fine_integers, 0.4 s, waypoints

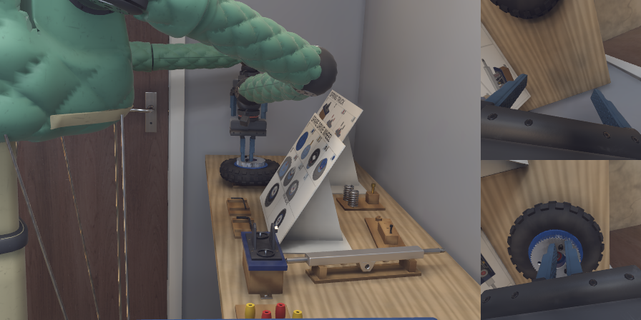R 738 277 93, 0 0 -100, -87 49 0, 15. L 886 488 181, 0 0 -100, -41 91 0, 110. Base. Camera -413 -1347 591, 55 80 -25, 83 -56 3
73757,27658,9263,15826,-27113,12,1500,88637,48821,18137,-6645,30678,2,11000,0,0,0

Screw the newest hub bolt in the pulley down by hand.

73814,27702,9398,25342,-18522,25,1500,88637,48828,18140,-6644,30680,-3,11000,4,3,0
